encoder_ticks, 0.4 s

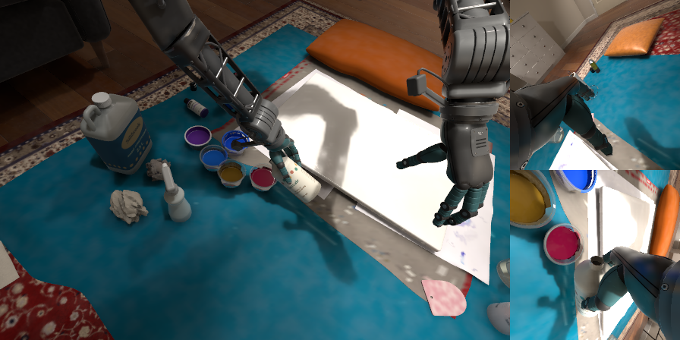R joints 18 22 -95 61 55 -7 -123, 242 -44 129, 66 34 -67, -74 48 -48, 61, tips 17 10 125, 22 86 126, 4 86 126, -12 76 121. L joints 0 12 -36 97 -15 -61 43, 453 79 357, 0 0 -100, -100 0 0, 96, tips 15 12 123, 21 -106 124, 4 -106 125, -13 -107 122. Torso joints 31. Base. Camera 555 -308 711, -50 24 -83, 28 95 11
2248,2301,963,2743,2673,1972,653,61,17,10,125,22,86,126,4,86,126,-12,76,121,2046,2188,1637,3156,1883,1353,2539,96,15,12,123,21,-106,124,4,-106,125,-13,-107,122,31,0,0,2048

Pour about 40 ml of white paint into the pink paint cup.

2286,2286,862,2710,2635,2068,752,47,20,62,107,21,52,118,4,66,121,-12,72,120,2046,2188,1637,3155,1883,1353,2539,96,15,12,123,21,-106,124,4,-106,125,-13,-107,122,31,0,0,2048
